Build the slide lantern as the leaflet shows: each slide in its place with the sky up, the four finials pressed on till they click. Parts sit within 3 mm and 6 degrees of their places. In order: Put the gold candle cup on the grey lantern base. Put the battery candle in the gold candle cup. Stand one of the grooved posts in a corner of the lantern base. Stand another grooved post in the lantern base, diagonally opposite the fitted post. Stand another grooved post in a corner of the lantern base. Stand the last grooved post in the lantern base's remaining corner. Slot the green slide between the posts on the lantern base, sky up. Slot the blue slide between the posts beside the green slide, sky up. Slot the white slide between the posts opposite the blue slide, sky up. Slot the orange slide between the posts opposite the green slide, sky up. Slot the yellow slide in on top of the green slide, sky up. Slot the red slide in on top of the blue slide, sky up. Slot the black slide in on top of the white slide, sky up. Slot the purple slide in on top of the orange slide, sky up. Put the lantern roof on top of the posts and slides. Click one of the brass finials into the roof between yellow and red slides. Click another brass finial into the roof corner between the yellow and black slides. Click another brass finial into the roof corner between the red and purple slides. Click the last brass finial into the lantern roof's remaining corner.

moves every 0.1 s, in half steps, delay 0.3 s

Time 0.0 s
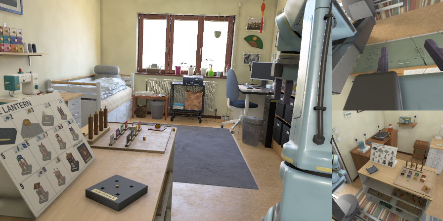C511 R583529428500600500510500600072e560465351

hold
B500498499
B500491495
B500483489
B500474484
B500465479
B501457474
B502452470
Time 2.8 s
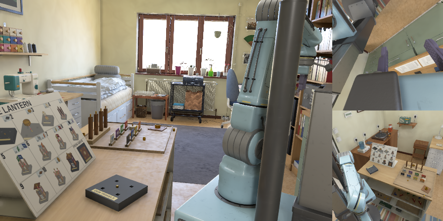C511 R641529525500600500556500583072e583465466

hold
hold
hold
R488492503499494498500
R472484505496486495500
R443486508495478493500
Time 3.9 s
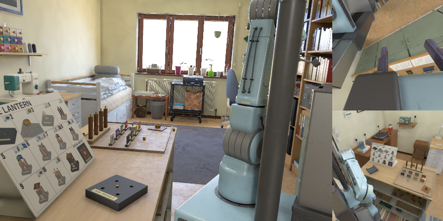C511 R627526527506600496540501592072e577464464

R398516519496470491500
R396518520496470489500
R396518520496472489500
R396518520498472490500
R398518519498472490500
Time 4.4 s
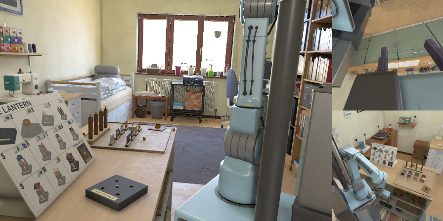C511 R595531533518598495510503599072e566463458

R395518518498470490500
R394518521500470489500
R396516520500470489500
R395516522500470489500
R395518522503472490500e506508558
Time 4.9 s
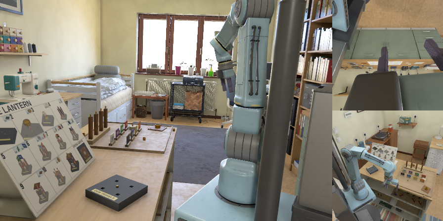C511 R569536538528596499486505599072e565463460

R397518522503472490500
R399516521503472490500
R392518521503470490500
R394518521503470490500
R397516522504472490500
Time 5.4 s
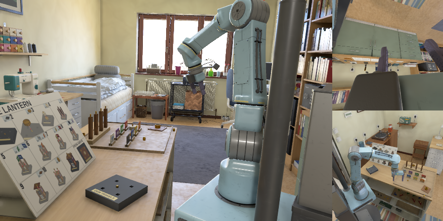C511 R541540545537592509460507591072e566465474

R395516522504472490500
R393518523504470490500
R395518522507470491500
R395516522508470493500e435540547
R392516521508470493500e429544543
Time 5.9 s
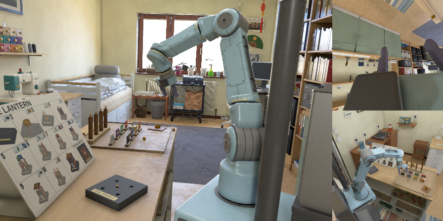C511 R511545551542588523437509577072e557472495

R393518523507470491500e423546533
R395516522507470491500e421546523
R393516523508470493500e420546517
R391516524509470494500e418550511
R391516524510470494500e421552506
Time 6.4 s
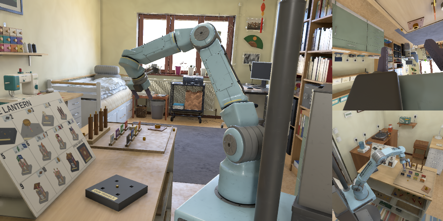C511 R479550558540582542418512556072e533486508

R391516524510470494500e421556501
R393516523511470496500e423558496
R391516524511470496500e424564492
R389514525511470496500e423572490
R391516524511470496500
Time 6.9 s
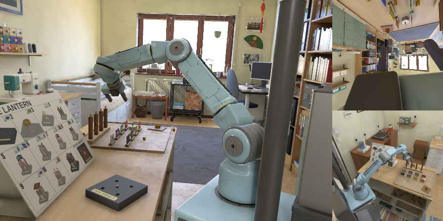C511 R452554563532576556407513535072e515498510

R401518522510472498500
R407516522510474498500
R418518520510472498500
R424524515510470498500
R444522516511474500500
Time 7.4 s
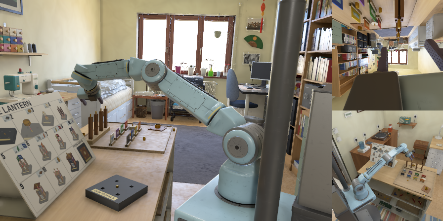C511 R424559569518569570402515510072e493518507

R464520512509478501500
R482512509506486500500
R494504507
hold
R501500502
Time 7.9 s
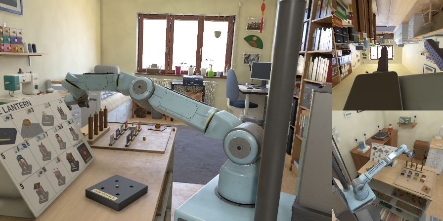C511 R408565572502563578402516489072e483534503

hold
hold
R499502503500500500481
R496514506
R491532510503500501500
R490550513504502500500
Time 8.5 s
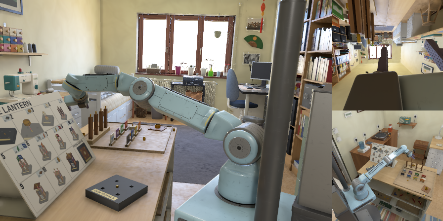C511 R407565573501562578402517489072e483535503

R489562511504502500500
R490570506504500500500
R495568504504500500500
R499562503
R499556503
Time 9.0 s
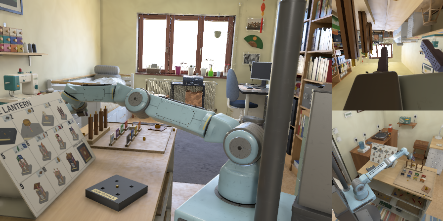C511 R405578575502560580402516490060e479545502

R500542500
R500526500
R500514500
hold
R500500500
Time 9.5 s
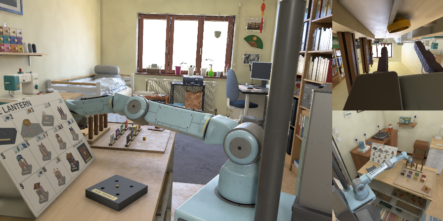C511 R405592576502559581402516490053e479552503

hold
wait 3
R502512499
R502524499501500497500
R502526499
R499522498
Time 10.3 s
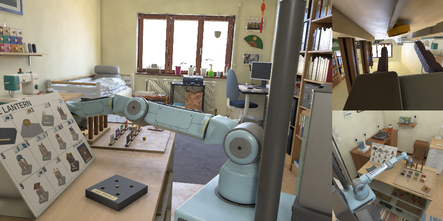C511 R405593576502559581402516490053e479553503

R498516501
R496514500
R496506500
hold
R500502500
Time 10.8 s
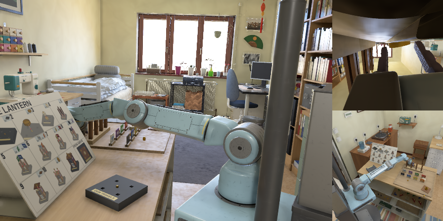C511 R405599576503559581402518490053e478557503

R500502500500500500460
R500500500500500500460
R499500498500500500460
R500498500500500500460
R500500500500500500490
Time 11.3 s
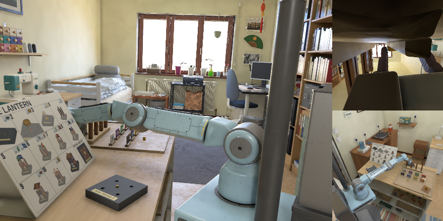C511 R405600576503558581402518490053e477559502

R500502500500500500490
R500500500500500500490
hold
hold
hold
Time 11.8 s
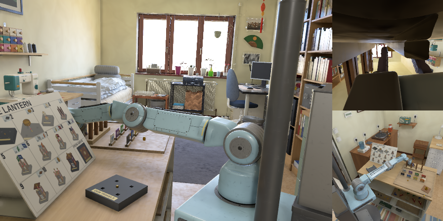C511 R404600576503559581402518490040e477559502

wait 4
R500494500
R500482500e503482507
R500464500e503464507
R503454501e501452502
R499452498e500452500
R499454498e500456500
R501462502e500462500
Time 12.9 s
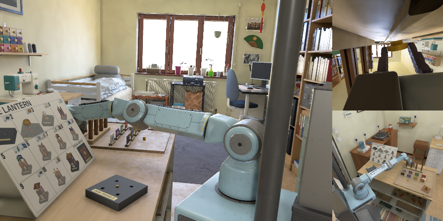C511 R405595576503559581402517490040e478555503

R500482500e500478500
hold
R500502500
hold
hold
